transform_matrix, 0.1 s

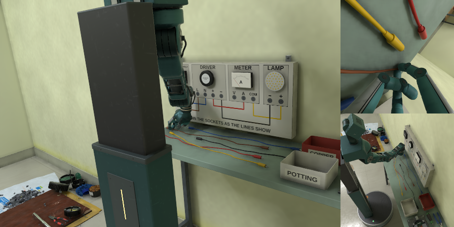R 522 377 852, 4 72 -69, 3 69 72, 17, tips 0 29 105, 10 6 154, -9 5 154. Base. Camera -645 -620 1357, 73 63 -26, 63 -77 -9
matrix: -0.999 0.034 0.038 0.522 0.051 0.693 0.719 0.377 -0.002 0.720 -0.694 0.852; gripper: 0.017; thumb: 0.000 0.029 0.105; index: 0.010 0.006 0.154; middle: -0.009 0.005 0.154
base: 0.000 0.000 0.000

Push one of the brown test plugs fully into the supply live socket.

matrix: -0.998 0.043 0.036 0.521 0.056 0.697 0.715 0.378 0.006 0.716 -0.698 0.854; gripper: 0.018; thumb: 0.000 0.029 0.106; index: -0.010 -0.006 0.141; middle: 0.009 -0.005 0.143
